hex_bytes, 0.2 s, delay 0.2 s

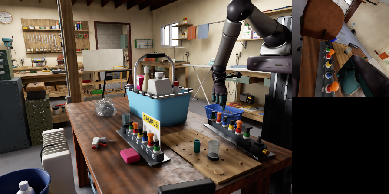R 398 301 996, 1 100 -8, -26 -7 -96, 0, tips 21 44 80, 17 47 124, 6 44 75, -10 40 66, -22 39 60. Base. Camera 435, -1 22 97, 100 3 0

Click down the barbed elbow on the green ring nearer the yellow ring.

90E9EA85076B83279DFFF800800800800800800800800800800800800800800800800800800
